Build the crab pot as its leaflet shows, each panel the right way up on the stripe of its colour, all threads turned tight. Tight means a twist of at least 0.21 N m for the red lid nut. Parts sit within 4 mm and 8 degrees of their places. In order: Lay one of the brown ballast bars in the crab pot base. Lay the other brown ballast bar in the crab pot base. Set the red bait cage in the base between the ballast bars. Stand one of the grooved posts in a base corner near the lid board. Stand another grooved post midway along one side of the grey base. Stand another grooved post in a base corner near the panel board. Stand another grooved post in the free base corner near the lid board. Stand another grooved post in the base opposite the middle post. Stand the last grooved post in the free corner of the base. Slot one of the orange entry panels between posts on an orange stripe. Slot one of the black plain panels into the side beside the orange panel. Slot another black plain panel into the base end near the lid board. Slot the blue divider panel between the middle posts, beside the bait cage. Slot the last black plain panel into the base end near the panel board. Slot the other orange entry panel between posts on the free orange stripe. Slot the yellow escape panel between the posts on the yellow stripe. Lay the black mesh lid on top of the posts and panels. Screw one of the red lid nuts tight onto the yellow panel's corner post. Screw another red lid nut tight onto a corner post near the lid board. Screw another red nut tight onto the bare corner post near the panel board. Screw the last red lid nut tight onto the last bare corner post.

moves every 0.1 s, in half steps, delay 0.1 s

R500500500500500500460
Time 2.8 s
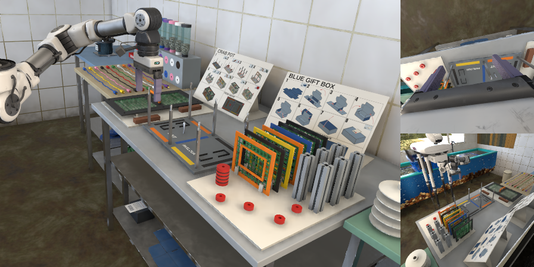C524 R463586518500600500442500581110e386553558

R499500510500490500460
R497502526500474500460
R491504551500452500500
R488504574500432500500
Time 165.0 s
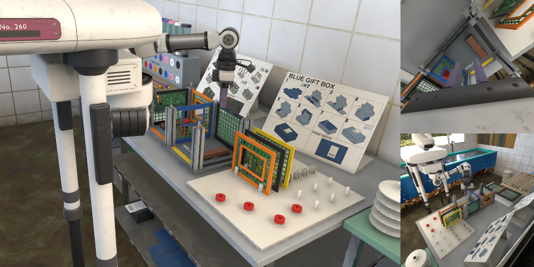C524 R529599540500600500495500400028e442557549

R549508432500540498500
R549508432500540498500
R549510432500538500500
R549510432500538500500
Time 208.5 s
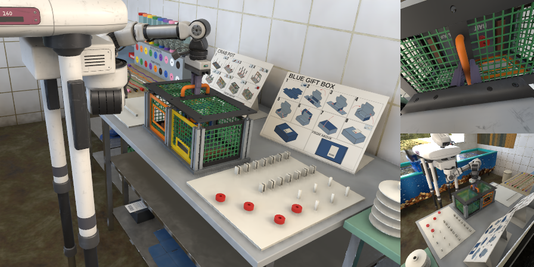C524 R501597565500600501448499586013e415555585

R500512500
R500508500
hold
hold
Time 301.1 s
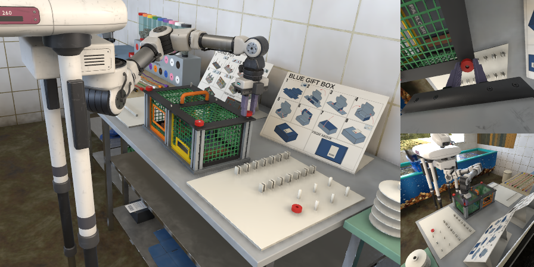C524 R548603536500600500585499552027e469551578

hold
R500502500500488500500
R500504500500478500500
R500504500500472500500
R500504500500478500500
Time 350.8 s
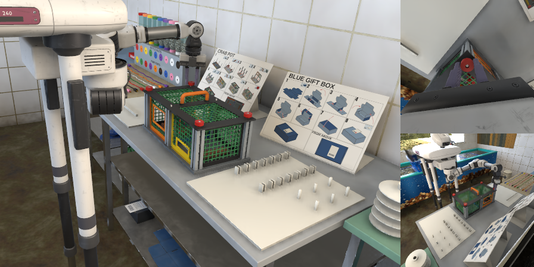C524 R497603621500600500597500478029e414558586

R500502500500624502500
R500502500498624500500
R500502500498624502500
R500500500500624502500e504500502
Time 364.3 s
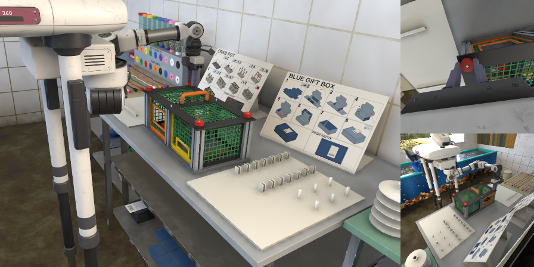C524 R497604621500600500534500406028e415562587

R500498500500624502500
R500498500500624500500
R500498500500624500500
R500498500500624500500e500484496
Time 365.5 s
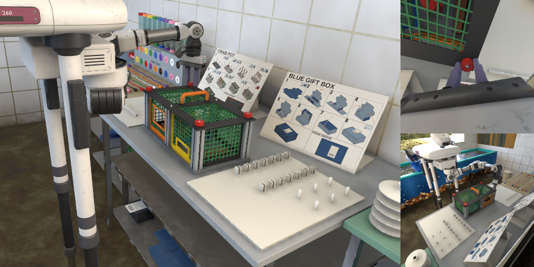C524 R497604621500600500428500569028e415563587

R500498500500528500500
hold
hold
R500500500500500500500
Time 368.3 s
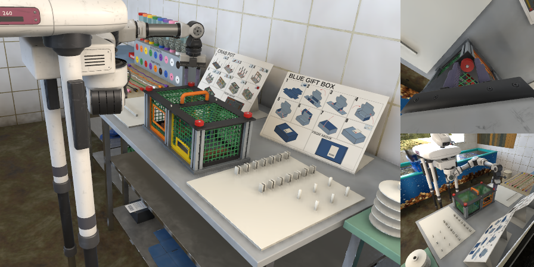C524 R497604621500600500597500524035e415551584

R500502500500474500500
hold
hold
R500500500500500500491
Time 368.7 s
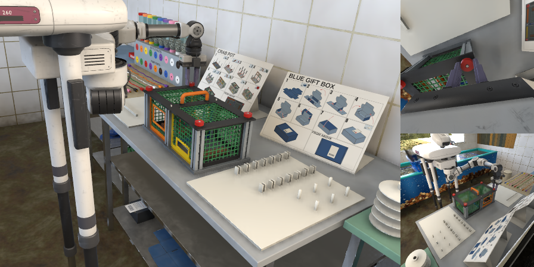C524 R497604621500600500590500544027e415552584

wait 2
R500500500500544500500
R500500500500588500500
R500500500500606500500
R500500500500606500500
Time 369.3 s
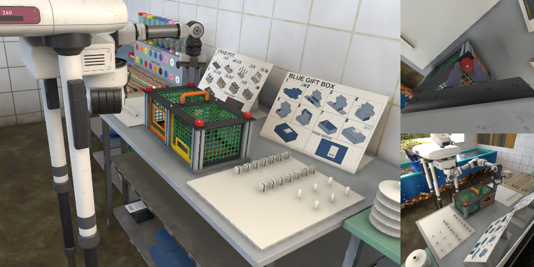C524 R497604621500600500600500495027e414554585

R500500500500608500500
R500500500500604500500
R500500500500588500500
R500500500500570500500
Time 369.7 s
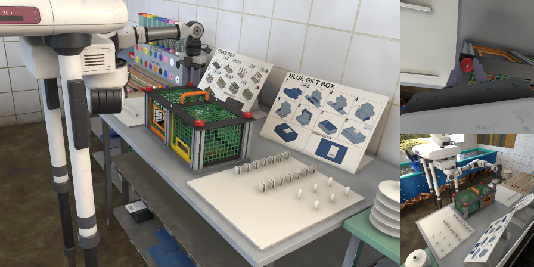C524 R497604621500600500572500430027e414558586

R500500500500562500500
R500500500500560500500
R500500500500558500500
R500500500500558502500
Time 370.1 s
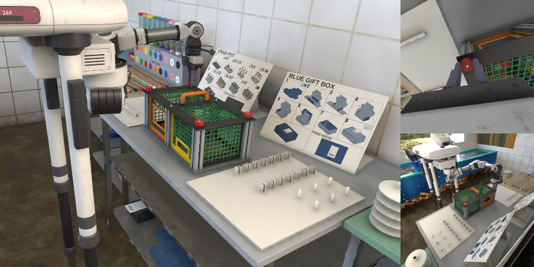C524 R497604621500600500535500406027e414560587

R500500500500558502500
R500500500500558500500
R500500500500560500500
R500500500500560500500
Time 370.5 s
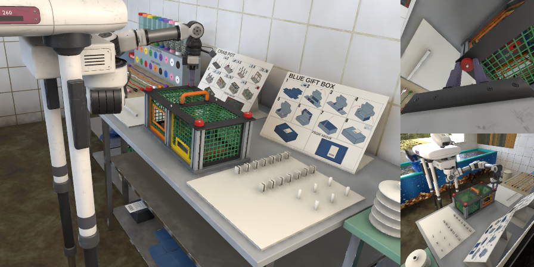C524 R497604621500600501488501401027e415562587

R500500500500558500500
R500500500500556500500e500490498
R500500500500494500500e500500500
hold
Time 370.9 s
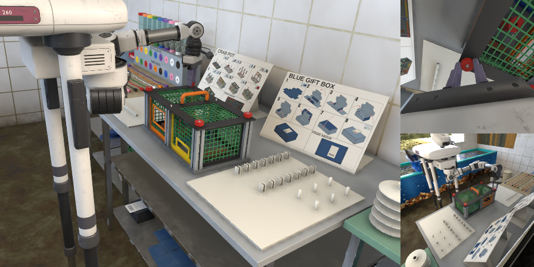C524 R497604621500600501473501404027e415562587

hold
hold
hold
R500500500500514500500
R500500500500528500500
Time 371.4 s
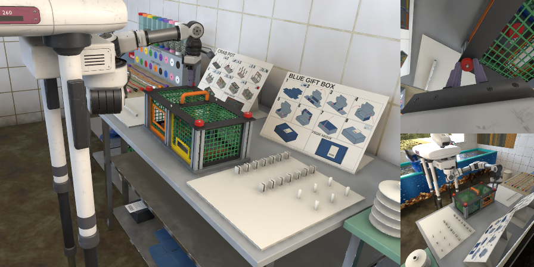C524 R497604621500600501474501403027e415563587

R500500500500526500500
hold
hold
R500500500500504500519
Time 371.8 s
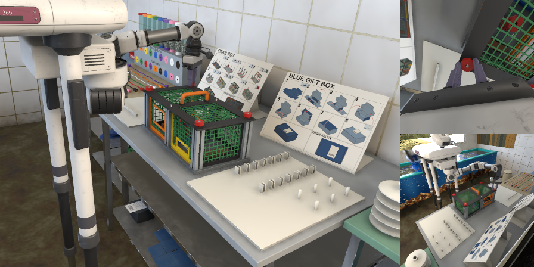C524 R497604621500600501462501407027e415563588

hold
hold
hold
hold
hold
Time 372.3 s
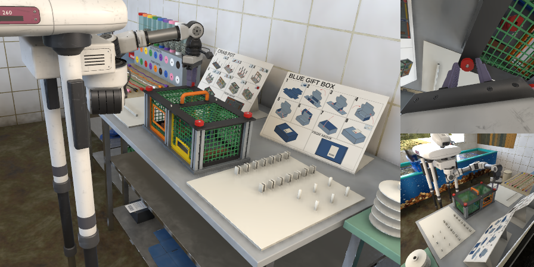C524 R497604621500600501461501408046e415563588

R500498500
R500486500
R500468500500500500534
R500448500
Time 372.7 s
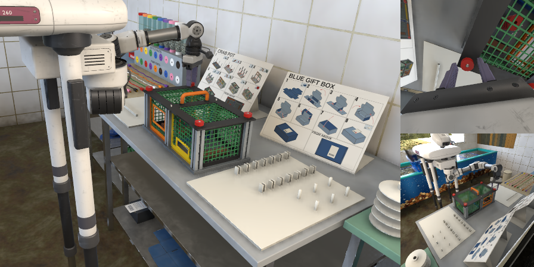C524 R497602621500600501461500408046e415562587

R500432500
R500426500
R500430500
R500446500
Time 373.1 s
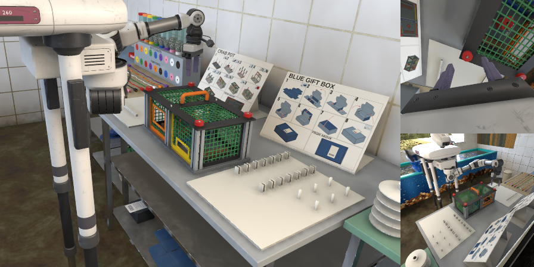C524 R497588621500600501461501408078e418554586

R500464500
R500482500
R500494500
hold
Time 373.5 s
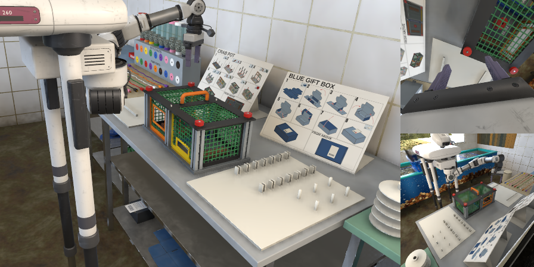C524 R497581621500600501461501408080e419552585

hold
hold
hold
hold
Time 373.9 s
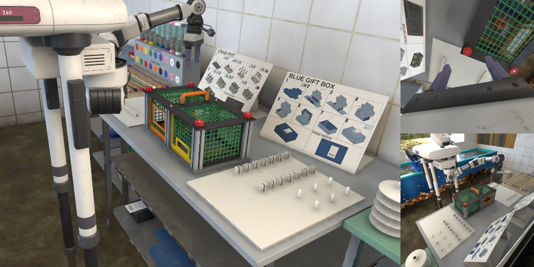C524 R497581621500600501461501408080e419552585

hold
hold
hold
hold
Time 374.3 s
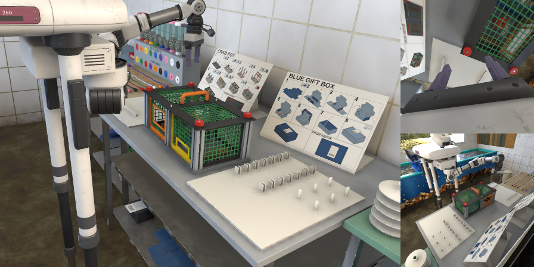C524 R497581621500600501461501408080e419552585

done
